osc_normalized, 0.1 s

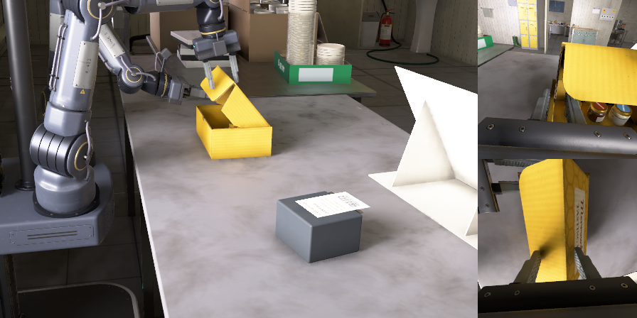R 472 -62 182, 22 0 -98, 98 1 22, 55. L 463 68 117, 98 0 -22, 0 -100 0, 24. Base. Camera 116 -1559 532, 24 91 -35, 97 -25 2

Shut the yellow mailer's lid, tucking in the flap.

[0.000, 0.000, 0.000, 0.000, 0.000, 0.000, 0.01, -0.070, 0.022, 0.019, -0.001, 0.001, 0.027, 0.56, 0.000, 0.000, 0.000]
